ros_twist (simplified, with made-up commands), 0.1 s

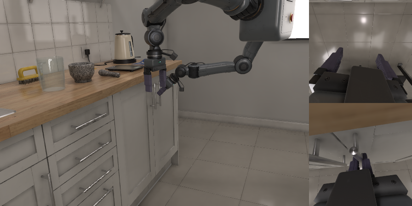R 642 -26 584, 68 17 -71, 24 -97 0, 13. L 328 445 752, 0 0 -100, 0 -100 0, 94. Base. Camera -344 1363 1004, 57 -77 -28, -81 -59 -4

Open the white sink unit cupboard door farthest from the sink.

right_twist: {linear: {x: -0.114, y: -0.039, z: 0.000}, angular: {x: 0.02, y: 0.06, z: 0.16}}
right_gripper: {position: 0.000}
left_twist: {linear: {x: 0.000, y: 0.000, z: 0.000}, angular: {x: 0.00, y: 0.00, z: 0.00}}
left_gripper: {position: 0.094}
cmd_vel: {linear: {x: 0.000, y: 0.000}, angular: {z: 0.00}}
